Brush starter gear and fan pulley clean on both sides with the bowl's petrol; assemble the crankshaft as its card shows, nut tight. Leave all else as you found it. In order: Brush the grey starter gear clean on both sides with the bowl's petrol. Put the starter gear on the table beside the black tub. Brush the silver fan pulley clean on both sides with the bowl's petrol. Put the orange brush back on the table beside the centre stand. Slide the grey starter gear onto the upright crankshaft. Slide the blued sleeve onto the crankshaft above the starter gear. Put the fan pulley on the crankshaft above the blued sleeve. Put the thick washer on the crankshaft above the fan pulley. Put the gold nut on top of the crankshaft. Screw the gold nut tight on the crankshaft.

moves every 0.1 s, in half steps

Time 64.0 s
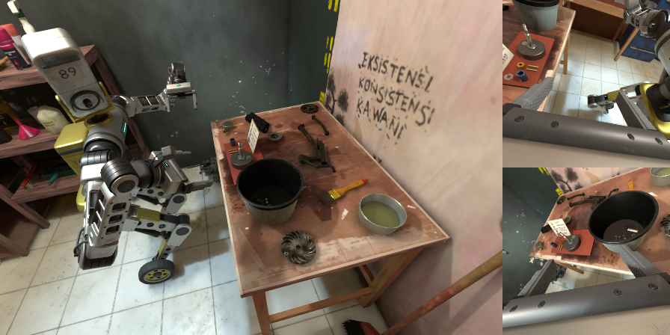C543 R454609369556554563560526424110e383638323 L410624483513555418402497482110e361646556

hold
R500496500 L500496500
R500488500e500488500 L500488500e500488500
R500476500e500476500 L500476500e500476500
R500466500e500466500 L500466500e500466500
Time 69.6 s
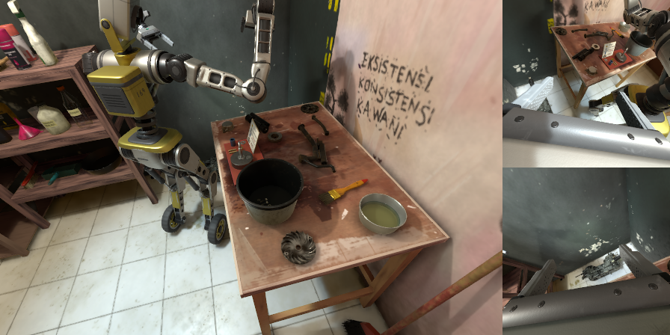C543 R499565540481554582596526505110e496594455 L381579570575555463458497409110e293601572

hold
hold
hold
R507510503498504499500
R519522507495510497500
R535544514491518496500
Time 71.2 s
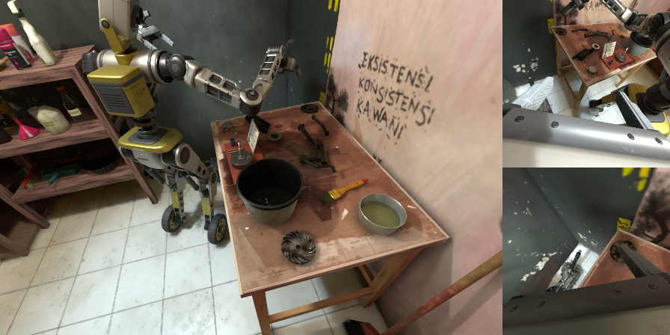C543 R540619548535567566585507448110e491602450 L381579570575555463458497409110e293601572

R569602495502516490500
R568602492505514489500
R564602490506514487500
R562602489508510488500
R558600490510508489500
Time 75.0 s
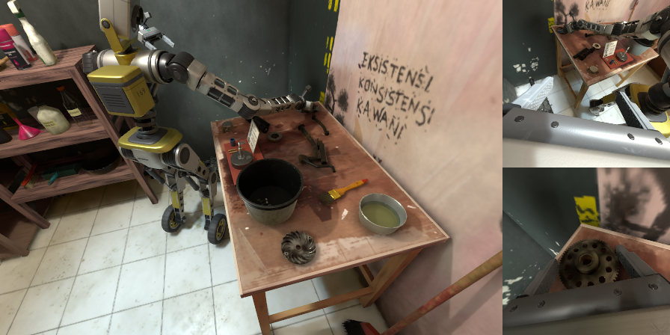C543 R571668550554553565577500436100e487619472 L381582571575555463458497409110e293602571

R495452502 L506546529
R486438502 L508560539
R477426502 L508570548
R467420504502498501500 L508570554
R458420509502496501500 L510568558
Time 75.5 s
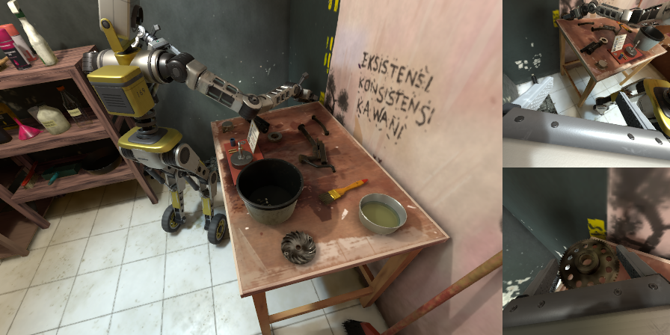C543 R565650551554553566577500437100e489613461 L383599584575555463458496409110e293608569

R449424509 L512562563
R445428510500498500500 L513558568
R438434511500496500500 L512552569
R435438512 L513546568
R440448510 L510538558
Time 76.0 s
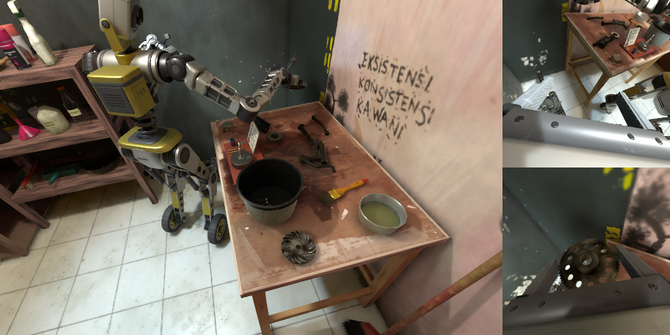C543 R549632554552553567579500438100e487612454 L387613602575555463457496410110e301610571

R449458509503498499500 L508530544
R464472507 L504518529
R479482503500498500500 L502508514
R490490502
hold
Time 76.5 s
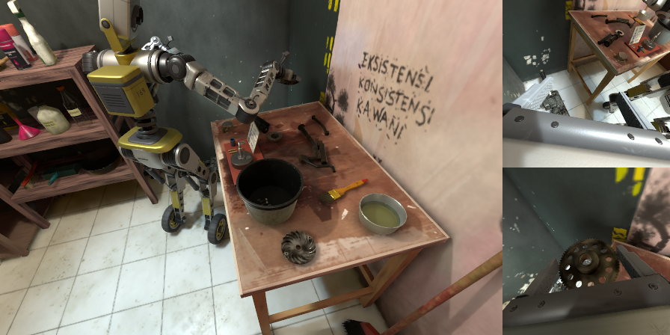C543 R542627555552553567580500439100e486613453 L388617607575555463458497409110e306609572

hold
hold
B498500500
B494500501
B488500502
B481500503
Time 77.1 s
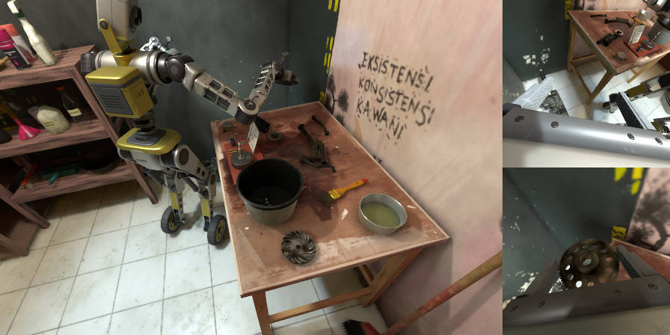C543 R541627553551553568580500440100e486613451 L386617604575555463458496409110e304609570

B474500503
B468500504
B462500505
B457500506
B451500507
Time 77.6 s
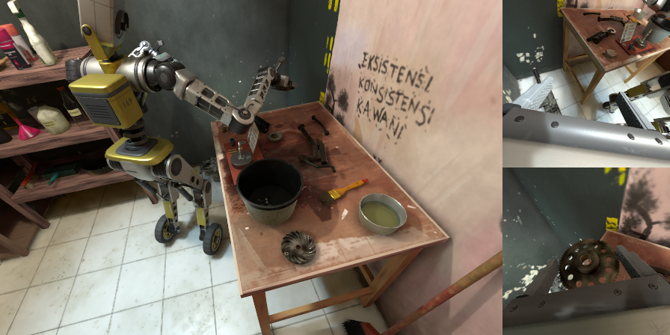C543 R534627537550553569581500441100e481613435 L378617585576555465460497408110e298609551

B447499508
B443499508
L500500500 B439499509
B435500509
B432500510
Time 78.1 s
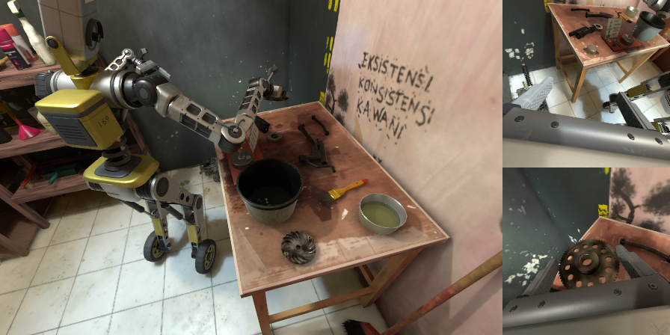C543 R523627510548553570583500444100e474613408 L366617554577555467463497407110e287609518

B430499510
B429499510
B428499510
R498498499 B427500510
B427499510
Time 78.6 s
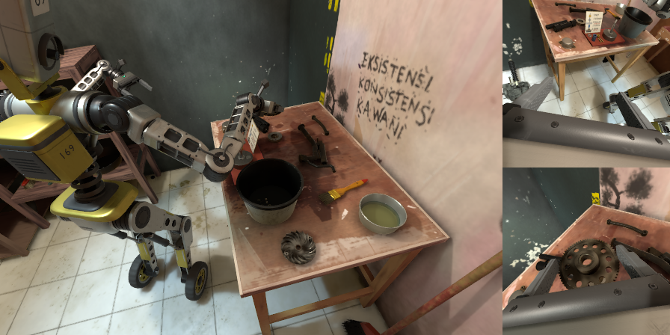C543 R511627478545553572585500447100e466613375 L353617516578555470467497406110e275609478

B428499510
B429499510
B431500510
B433500510
B437499509
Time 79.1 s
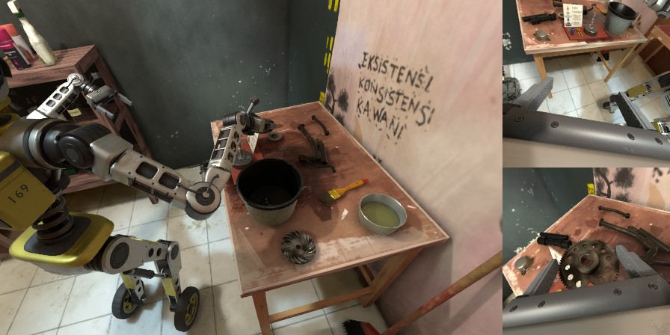C543 R501627447542553574587500450100e459613341 L341617479579555473470497405110e265609437

B440499509
B444500508
B449500507
B454500506
B459500506
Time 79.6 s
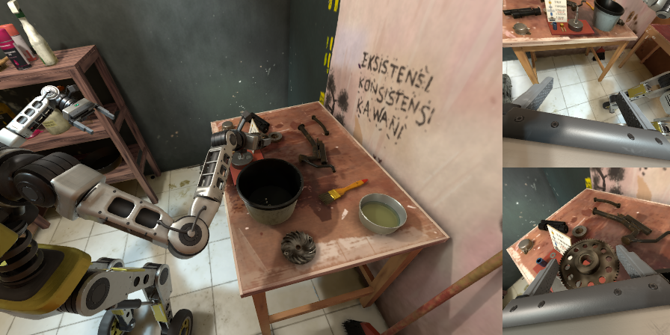C543 R494627424540553575588500453100e455613316 L333617451580555476473497404110e258609406

B465500505
B471499504
B477499503
B484500503
B490501502
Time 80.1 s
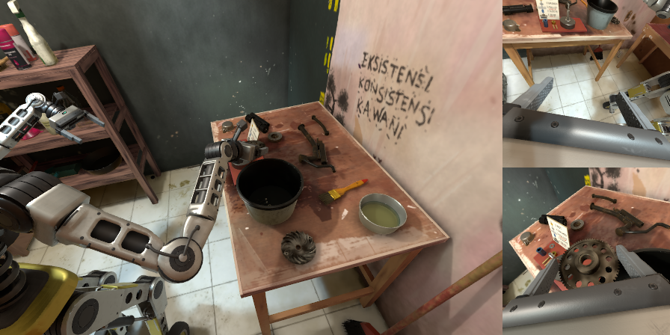C543 R491627413539553576589500454100e454613303 L330617438580555477474497403110e255609390

hold
B501500496
B505499490
B507499484
B509500479
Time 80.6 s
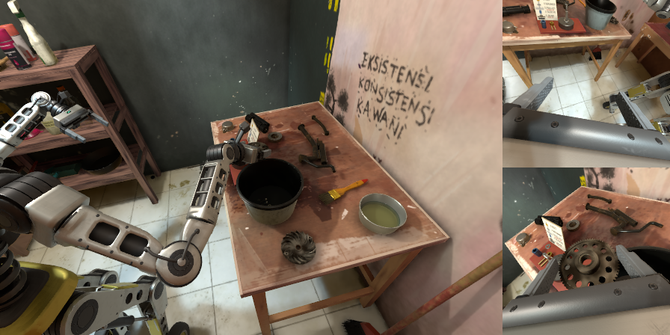C543 R495627409542553574587500451100e454613301 L335617440579555474471497404110e257609393

R501498498 B511500473
B514500466
L502500501 B516499460
R501500498 B518499455
B520499451
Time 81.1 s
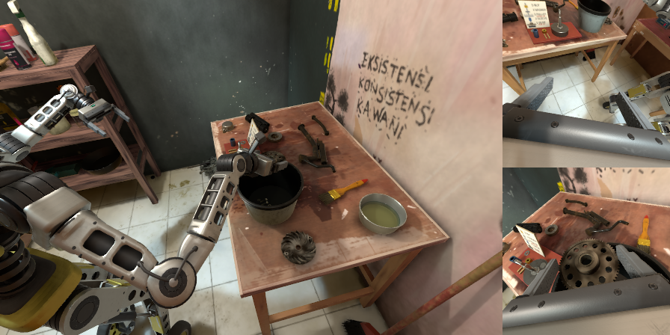C543 R509627393552553567579500439100e453613292 L355617446575555463457497410110e271609410

B523499446
R500498500 L500500500 B525499440
B527499436
R501498498 B528498432
B529498429
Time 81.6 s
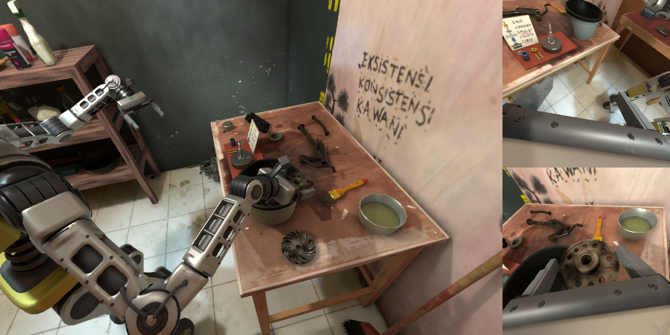C543 R527627363566553553563500422100e449613279 L390617452564555446437497422110e299609435

B531498425
B532498422
L500500500 B533497420
L501500498 B534497418
B535497417
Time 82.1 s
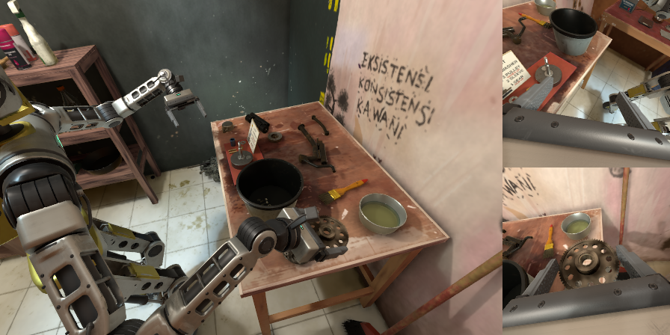C543 R540627320579553531537500407100e440613264 L435617445545555430417497445110e342609457

R498498499 B535498416
B535498415
B536497414
B536497414
B535497415
